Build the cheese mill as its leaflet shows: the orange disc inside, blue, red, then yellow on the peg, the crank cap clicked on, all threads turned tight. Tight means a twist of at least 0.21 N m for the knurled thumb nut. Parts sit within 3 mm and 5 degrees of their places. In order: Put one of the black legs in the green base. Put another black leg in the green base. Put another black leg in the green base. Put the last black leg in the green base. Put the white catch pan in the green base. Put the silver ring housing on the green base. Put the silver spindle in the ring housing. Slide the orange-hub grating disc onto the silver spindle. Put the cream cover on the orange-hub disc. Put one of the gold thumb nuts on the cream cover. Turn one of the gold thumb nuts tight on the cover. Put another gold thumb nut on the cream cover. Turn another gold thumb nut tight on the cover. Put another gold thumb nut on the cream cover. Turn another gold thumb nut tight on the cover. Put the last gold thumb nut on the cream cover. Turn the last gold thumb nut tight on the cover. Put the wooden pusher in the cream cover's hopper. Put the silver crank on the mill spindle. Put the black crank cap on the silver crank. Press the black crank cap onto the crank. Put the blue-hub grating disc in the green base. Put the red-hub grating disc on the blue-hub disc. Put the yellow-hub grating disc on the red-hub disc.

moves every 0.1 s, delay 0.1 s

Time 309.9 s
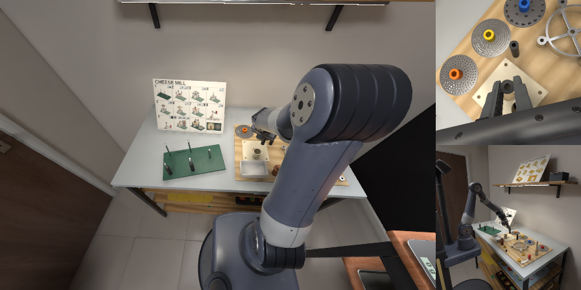C552 R557641373531586540580499440019e541531290

R442489498500486501500
R442489498500485501500
R441489498500485501500
R443489497500485500500
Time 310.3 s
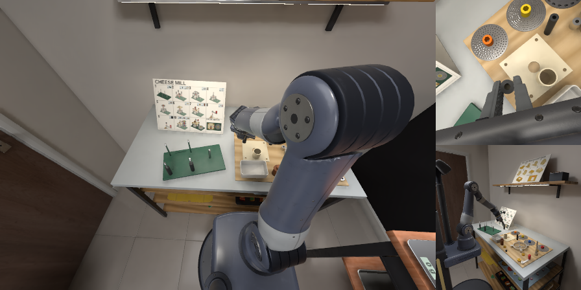C552 R531636371522586545591500458019e535530284

R443489498500484500500
R442488498500484501500
R443489498500485501500
R443489498500486501500
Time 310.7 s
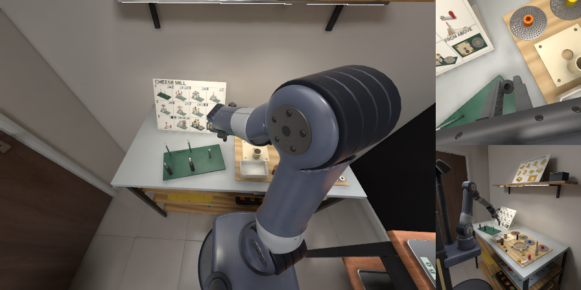C552 R502631370509586549598499483019e529529281

R441488498500486501500
R443489498500487500500
R444489498500488500500
R449492498500490501500
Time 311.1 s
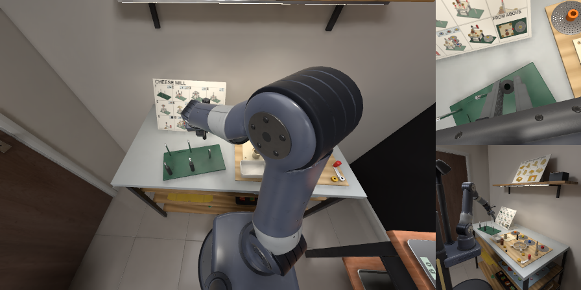C552 R476626369500586550600499502019e522531283

R457495498500492501500
R470501498
R485506499500498500500
R495505500
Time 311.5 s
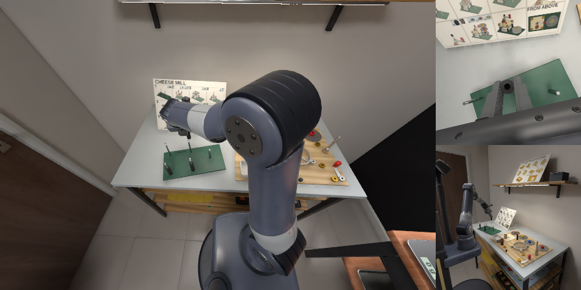C552 R463626368496587550599499510019e516533286

hold
R501500499500500501500
hold
hold
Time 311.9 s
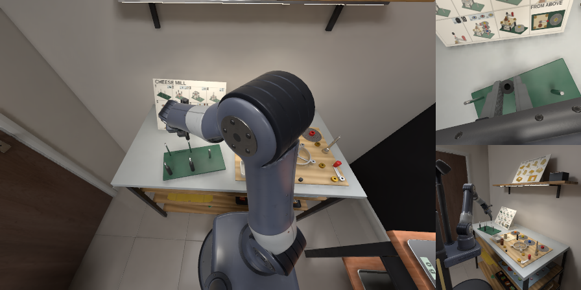C552 R462627368495587550599500510019e516533286

R501499500
hold
R501502500
R501507501
R501510501
R501510500
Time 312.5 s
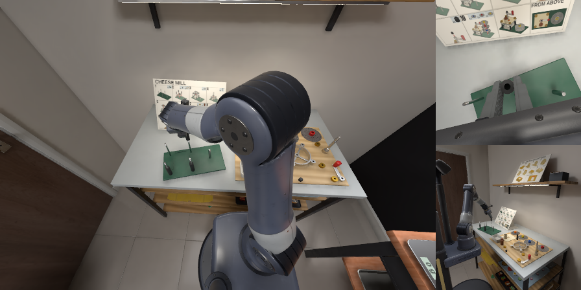C552 R462629368495587550599500510019e515534287

R501508500
R501505500
R501504501
R501504501
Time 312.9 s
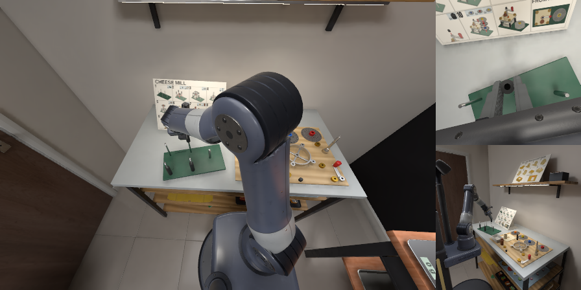C552 R462633369495587550599500510019e513535289

R501503500
R501502497
hold
R501504498
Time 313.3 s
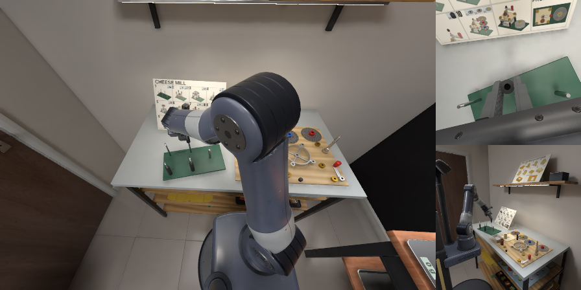C552 R462634368495586550599500510019e513535289

R501502501
hold
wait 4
R502499499
hold
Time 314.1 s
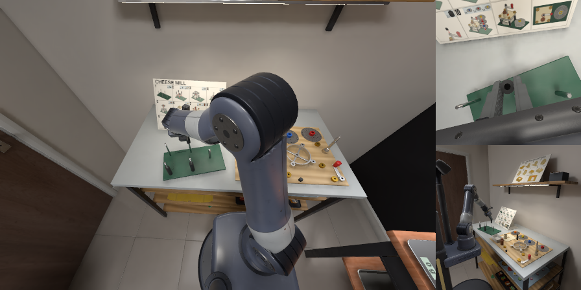C552 R462635369495587550599500510019e513536289

R502499499
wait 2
R502506500
R502515500
R501525499
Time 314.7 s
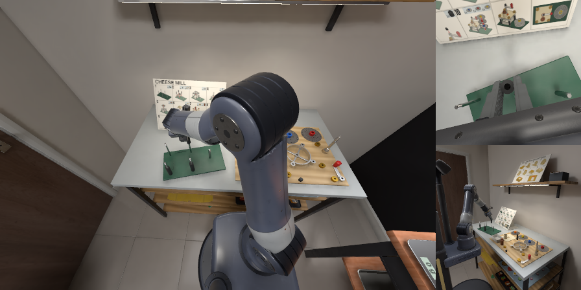C552 R462637369495586550599500510019e512536290

R501532499
R501534500
R501531500
R501524499
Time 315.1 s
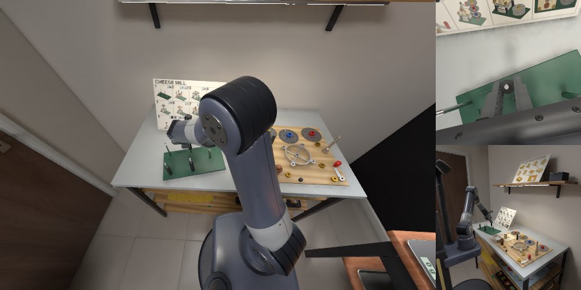C552 R462649368495587550599500510019e507540295

R501516499
R501507499
hold
hold
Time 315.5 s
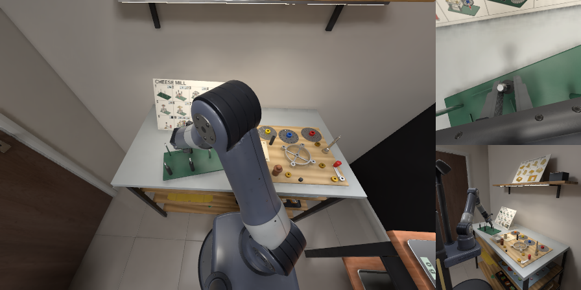C552 R462657368495586550599500510019e504543298

R501500499500500500517
hold
hold
R501499500
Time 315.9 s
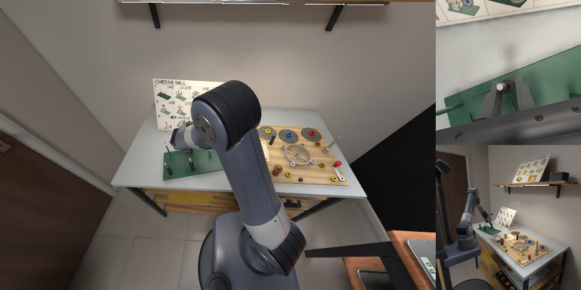C552 R462657368495586550599500510028e504543298

hold
hold
R501494500
R501485500
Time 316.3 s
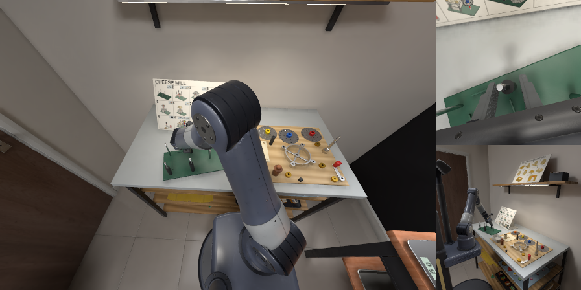C552 R462656368495586550599500510036e505543298

R501473499
R501461499
R505459500
R512465501500501500500
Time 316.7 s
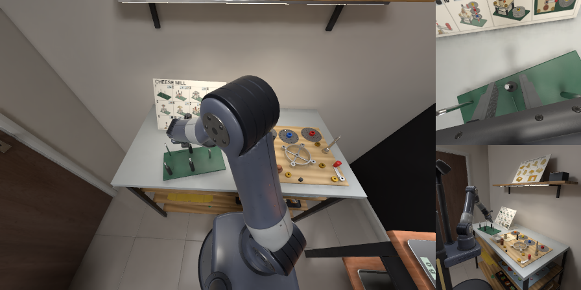C552 R462644368495586550599500510036e509539293

R526475503500504500500
R543487505500507500500
R556498507500510500500
R563504508500512500500
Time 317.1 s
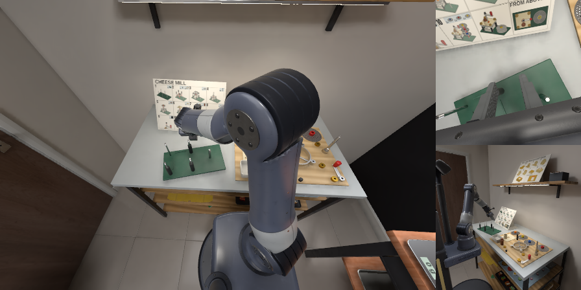C552 R476635370499586550600500503036e518534288

R565506508500514500510
R564507508500515500500
R564507508500516500522
R564506508500516500500
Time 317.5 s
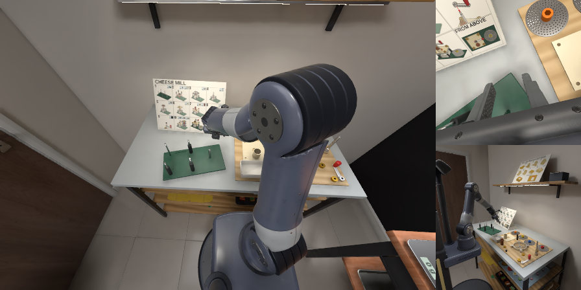C552 R507638375510587549598501479054e528532288

R565506508500516500511
R564506508500517499500
R565507508500517499500
R564507509500516499500
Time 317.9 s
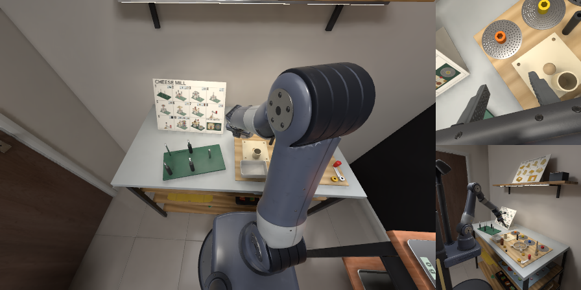C552 R536641379522587545589501455065e534532292

R563507509500515499500
R564506508500515500500
R561506508500513500500
R556506507501511499500
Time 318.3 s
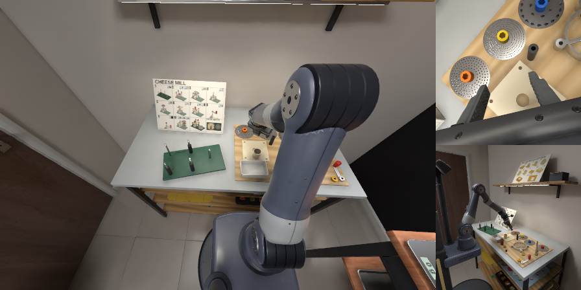C552 R563644383531587538577501437065e542535299

R545504506501508499500
R532503504500505499500
R518501502
R507500501500501500500
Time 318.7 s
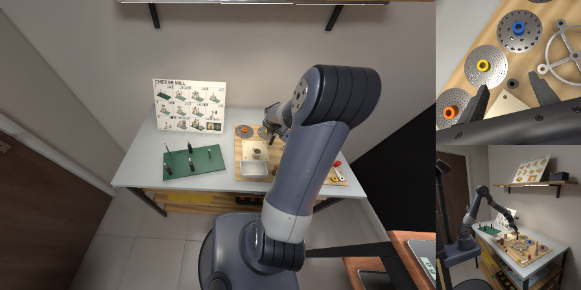C552 R577646385534587536572500431065e547537303

hold
hold
hold
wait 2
R499500500
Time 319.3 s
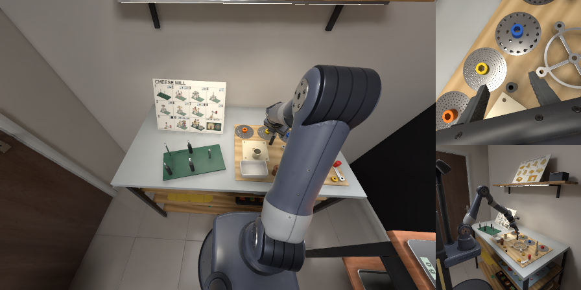C552 R578646385535587536571500430065e548538303

hold
R499499499
R500499499
hold
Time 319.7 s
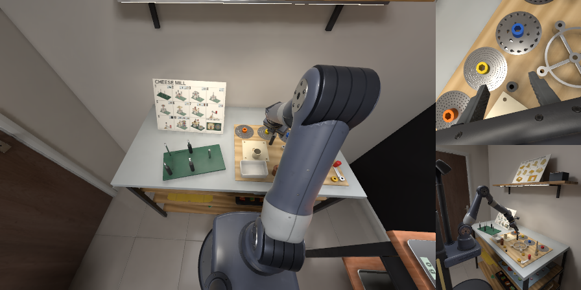C552 R578646385535587536572500430065e547538303

R500504499500500500471
R500512498
R500519499
R500521499501500499500
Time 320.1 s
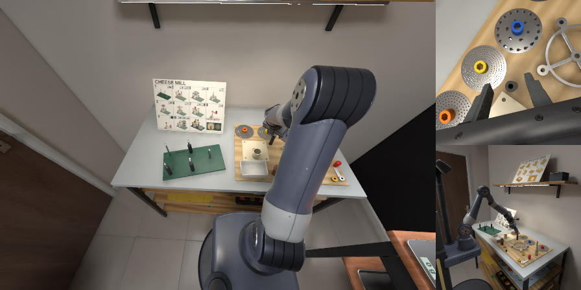C552 R578650385535587536572500430047e548538305

R500519499
R500514499
R500508499
hold
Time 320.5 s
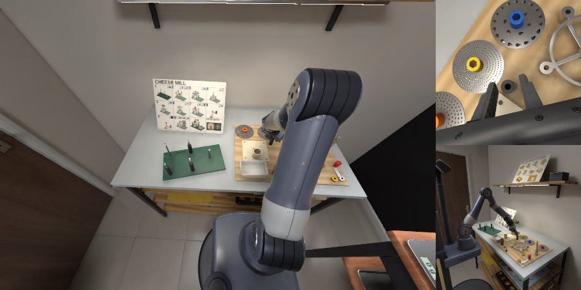C552 R577657385535586536572500430036e548542310

hold
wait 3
R501499500
hold
R501499499
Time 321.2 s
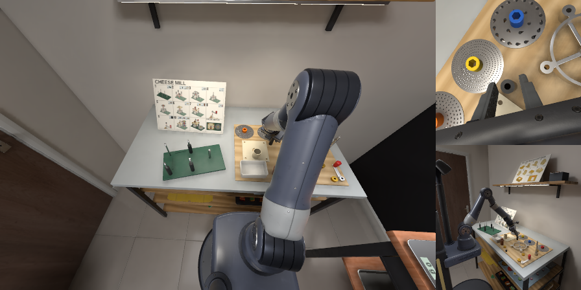C552 R577658385535586536572500430036e549542310

hold
hold
R500500499500500500464
hold
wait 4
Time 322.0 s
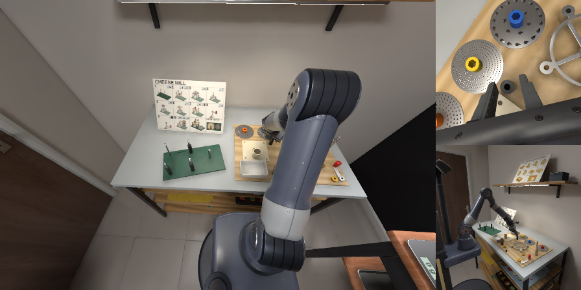C552 R578658385535586536572500430036e549542310

hold
hold
R501498500
R500495500500500501500
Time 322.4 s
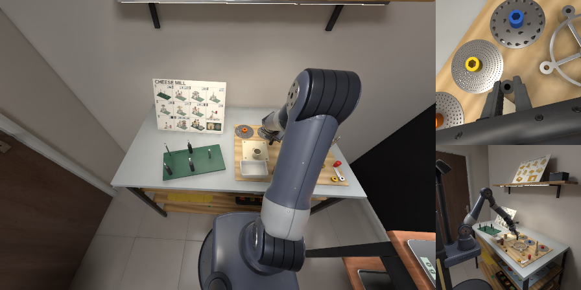C552 R578658385535586536572500430018e549542310

R500490499499499501500
R500485499
R500482499500500500500
R500484499
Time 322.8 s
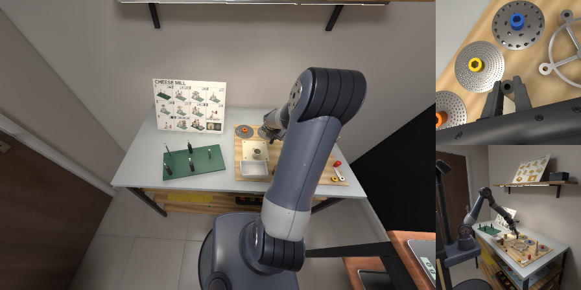C552 R578654385534587536572500431018e548540308

R500489499
R500494500
hold
hold
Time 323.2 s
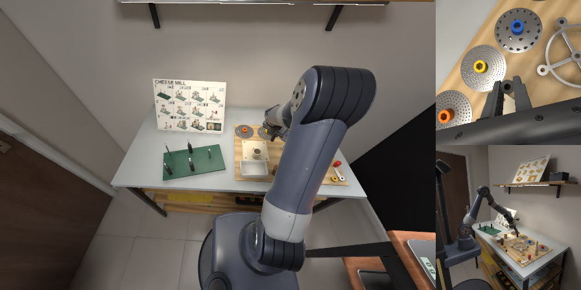C552 R578649385534587536572500431018e548538305

hold
R491498497500499500500
R480495496500497500500
R467491495500495500500
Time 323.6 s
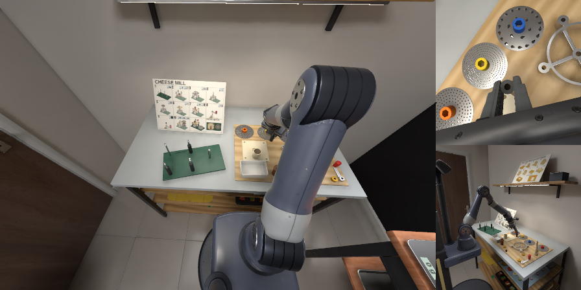C552 R575648385534587536573500431018e547538304

R455489493500493500500
R447488491500490500500
R444488491500489501500
R443487491500488501500
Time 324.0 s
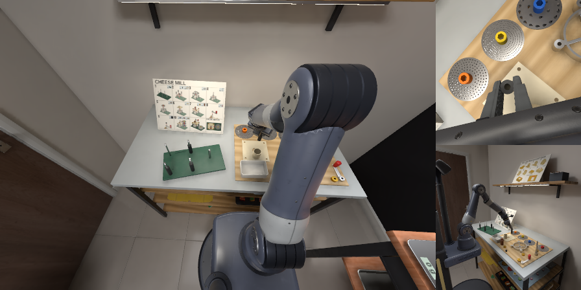C552 R554644381530587540581500441018e540535298

R441487491500487500500
R441487491500486500500
R443487491500485501500
R443487491500485501500
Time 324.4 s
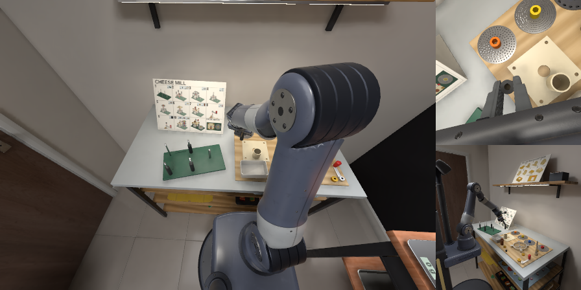C552 R529638377521586546591500458018e533532290

R440487491500485501500
R442486492500485500500
R441486491500484500500
R442487491500484501500
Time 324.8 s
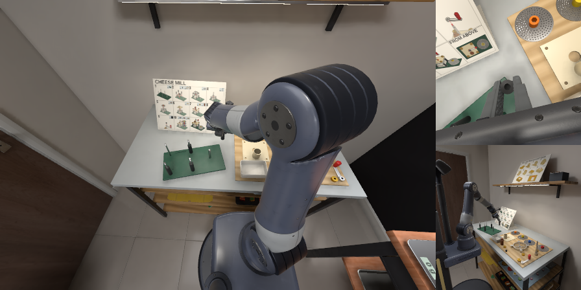C552 R503632373511586549598499480018e528530285

R441487491499485501500
R442487492499485501500
R441486492500485501500
R441486491500486500500
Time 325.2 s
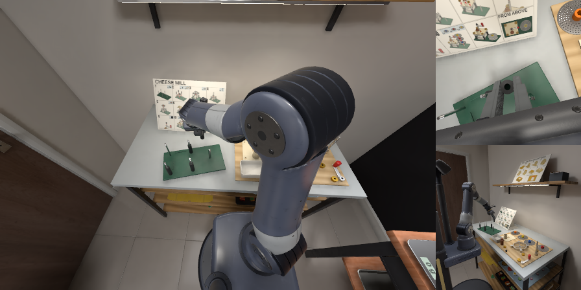C552 R477627369499587550600500503018e523531283

R442487491500487500500
R442486491500488501500
R445487492500489501500
R450490492500491501500
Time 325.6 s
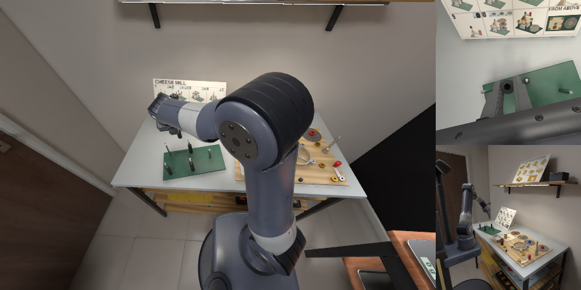C552 R450621365489587549597500522018e515533284

R459495494500494501500
R474505496500496501500
R486515498
R496518499
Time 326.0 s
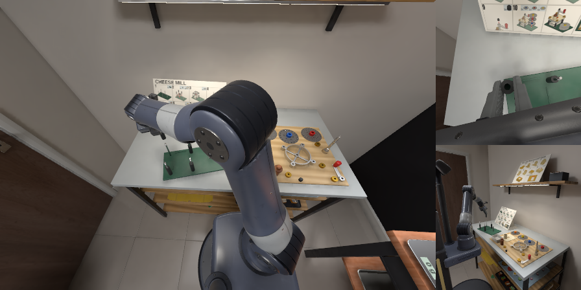C552 R435621362485587547595500530018e506537287

R500516499
R502509500
R502503500
hold
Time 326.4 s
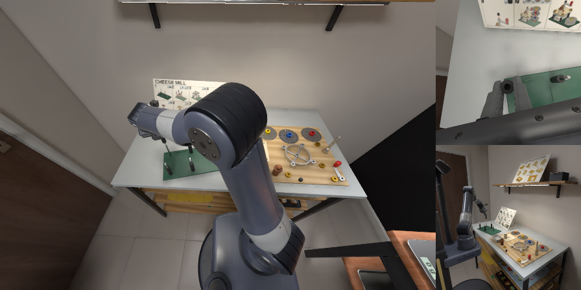C552 R434627362484587547595500530018e504539288

R501499499
R501500499
R501504500
R501509500501499500500
R501510500
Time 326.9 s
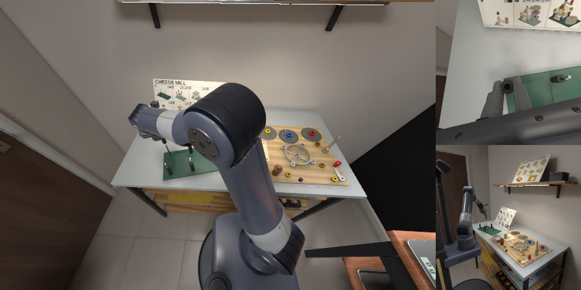C552 R434629362484587548595500531018e503539288

R501509499
R501507500
R501505501
R501504501
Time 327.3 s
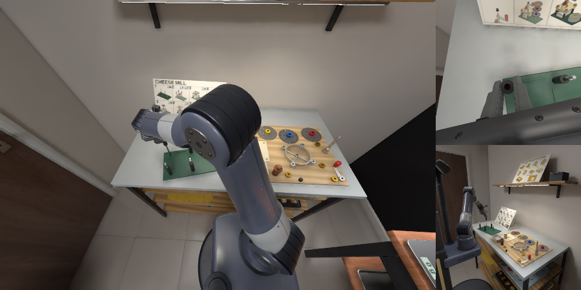C552 R434633363484586548595500531018e502540289

R501504500
R501503498
R502502496
R502503497
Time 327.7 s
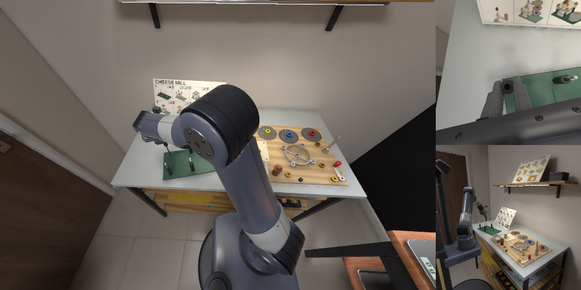C552 R434634362484586548595500531018e502540290

R501502500
hold
hold
hold
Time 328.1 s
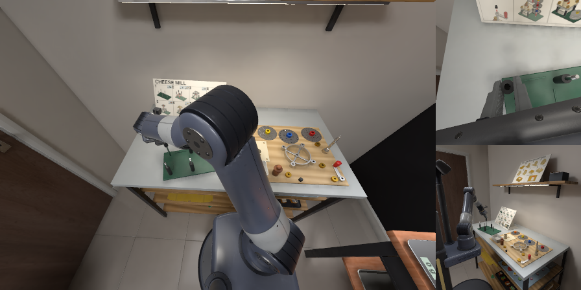C552 R434635362484586548595500531018e501541290

R501506500
R501515500
R501525500
R501532499
R501533499
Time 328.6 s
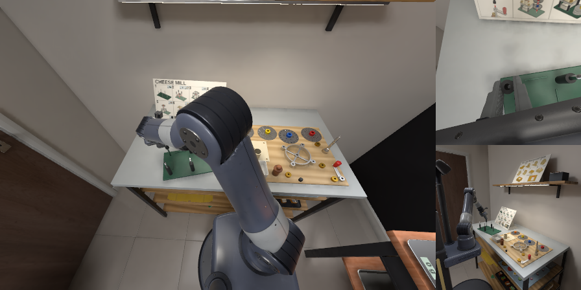C552 R434642363484586548595500531018e499543292

R501532499
R501524500
R501515500
R501507499
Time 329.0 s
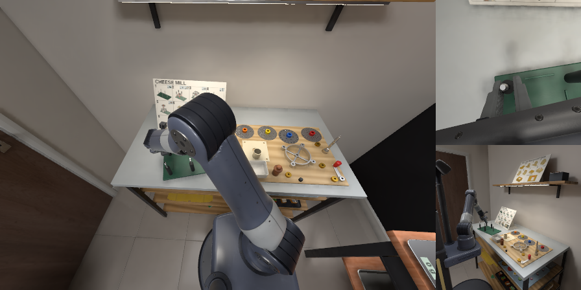C552 R434655362484586548595500531018e494548296

hold
hold
R501500499500500500518
hold
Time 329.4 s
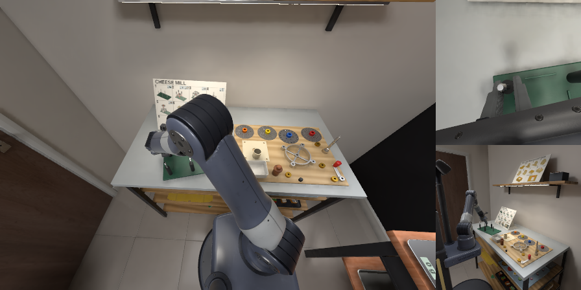C552 R434657362484586548595500531018e493549296

hold
R501499500
R501497500
R501490500
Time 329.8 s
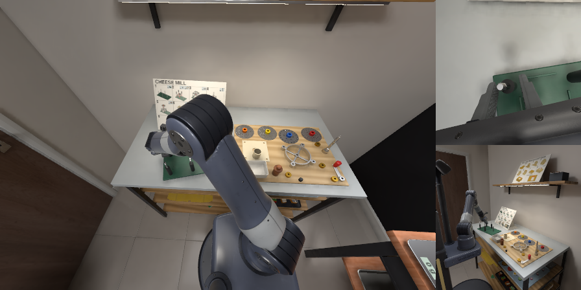C552 R434657362484586548595500531036e493549296

R501479500
R501467499
R502459499
R508461498499502499500
